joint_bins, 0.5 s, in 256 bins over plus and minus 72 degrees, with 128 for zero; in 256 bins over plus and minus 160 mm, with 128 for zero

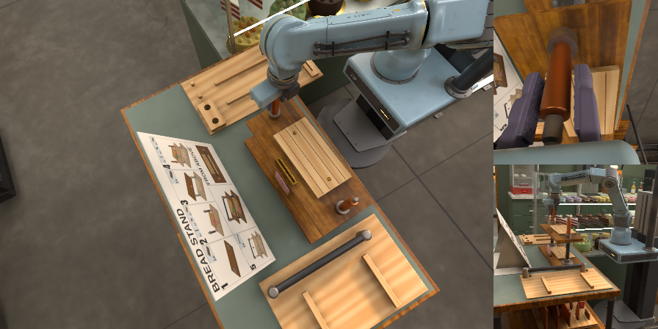R joints -46 43 -74 91 -110 -94 79, 569 29 247, 0 0 -100, -99 -12 0, 29. Torso joints 524. Base. Camera 798 332 853, -11 -30 -95, -87 48 -5

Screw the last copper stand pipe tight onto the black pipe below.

135 124 139 125 119 133 33 104 128 128 128 128
